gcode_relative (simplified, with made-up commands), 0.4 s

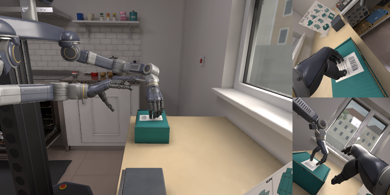R 485 -62 1033, 68 35 -64, 57 29 77, 96, tips 15 -12 123, 21 104 125, 4 106 126, -13 107 121, -28 104 102. L 593 78 918, 3 1 -100, -30 96 0, 30, tips 15 -24 125, 21 -69 125, 4 -69 125, -12 -70 122, -27 -72 109. Base. Camera 737 -738 1231, -20 94 -26, 98 21 1

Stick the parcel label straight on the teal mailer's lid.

T1 G91 G1 X0.7 Y-0.2 Z-0.3
T2 G91 G1 X-4.7 Y-0.9 Z4.1 A0.0 B0.0 C0.0 S30.1
